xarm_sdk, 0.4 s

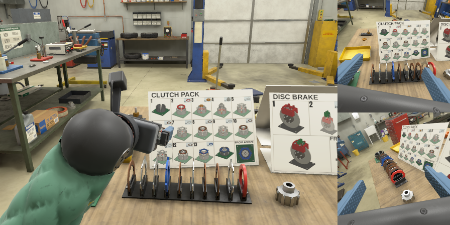R 702 -169 1122, 39 89 -22, 90 -42 -14, 110. L 584 430 1142, 94 -21 -28, -26 -95 -18, 110. Base. Camera 66 385 1359, 94 -2 -35, -3 -100 -1
right.set_servo_cartesian([701.7, -169.1, 1121.6, -148.7, -74.9, 34.2])
right.set_gripper_position(850)
left.set_servo_cartesian([584.3, 429.9, 1142.0, -147.0, -70.6, -47.0])
left.set_gripper_position(850)
base.move(0.0, 0.0, 0.0)

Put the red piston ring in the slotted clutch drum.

right.set_servo_cartesian([701.4, -169.6, 1121.8, -148.6, -75.0, 34.1])
left.set_servo_cartesian([608.1, 374.1, 1116.1, -142.5, -58.7, -56.5])
base.move(-0.2, -0.2, 0.0)
